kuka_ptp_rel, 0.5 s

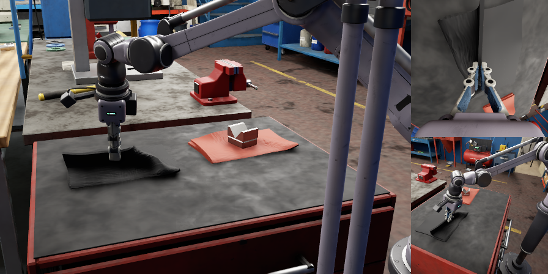R joints -38 50 111 -10 78 -38, 544 372 56, 27 -1 -96, 94 -22 26, 3. Camera -351 478 411, 89 -31 -34, -33 -94 0

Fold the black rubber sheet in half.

PTP_REL {A1 -0.40, A2 -1.67, A3 0.63, A4 -0.05, A5 0.01, A6 0.11}
GRIP(0.0)
